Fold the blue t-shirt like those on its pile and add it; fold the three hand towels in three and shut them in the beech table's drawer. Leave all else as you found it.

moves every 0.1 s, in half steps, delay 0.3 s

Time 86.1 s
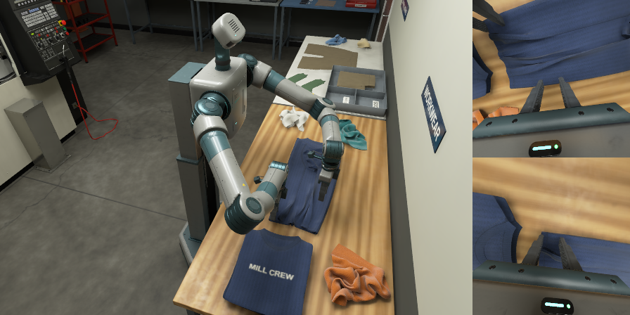C540 R541777484500600500532500595041e505687411 L595760494500600501545499589041e602696580

L473538423
L474550433
L478558444
L481558458
L487546470
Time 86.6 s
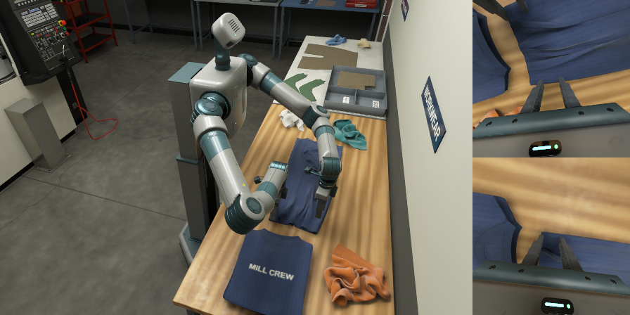C540 R541776484500600500532500595041e506687411 L589766475500600501548499588041e591695561

L491532482
L495516493
hold
hold
L499498503
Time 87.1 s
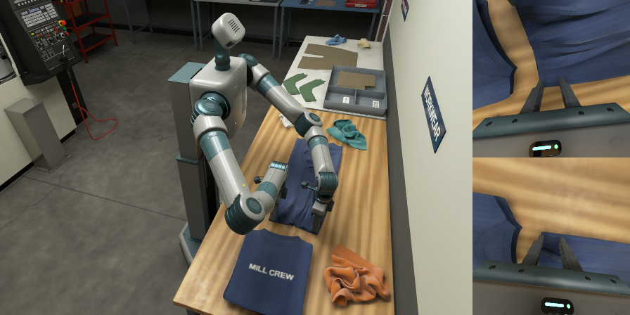C540 R541776484500600500532500595041e506687411 L585776466500600501548499588041e581699551

hold
hold
hold
hold
R499498504 L499498504
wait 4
